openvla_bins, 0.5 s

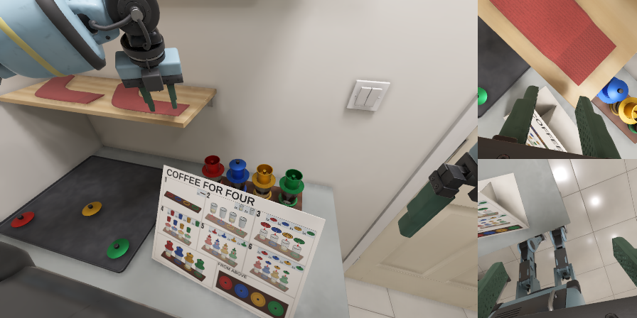R 255 92 209, 0 76 65, 92 25 -30, 110. L -181 -132 464, -11 48 87, 96 -19 22, 40. Base. Head 15 40. Camera 619, 0 -77 -64

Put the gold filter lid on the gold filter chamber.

128 128 128 128 128 128 255 45 170 134 119 156 150 93 128 128 128 128 128
